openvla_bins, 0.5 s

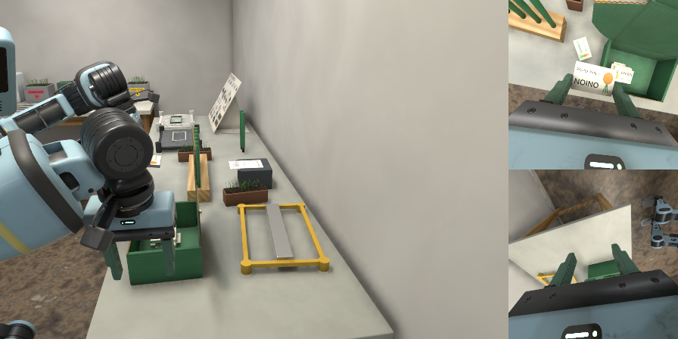R -164 146 553, 0 85 52, -99 6 -9, 66. L -287 -35 988, 33 86 40, 18 35 -92, 74. Base. Camera 1307, 0 -93 -36

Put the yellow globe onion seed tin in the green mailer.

128 128 128 128 128 128 153 156 203 81 128 128 128 148 128 128 128
